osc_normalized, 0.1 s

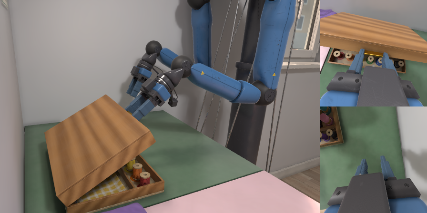R 409 -210 147, 46 0 -89, 0 -100 0, 38. L 541 126 169, 77 0 -64, 0 -100 0, 50. Base. Camera 814 795 410, -46 -84 -29, -88 47 5

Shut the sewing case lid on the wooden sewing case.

[0.000, 0.000, 0.000, 0.000, 0.000, 0.000, 0.19, -0.035, -0.001, -0.068, -0.001, -0.040, 0.000, 0.15, 0.000, 0.000, 0.000]
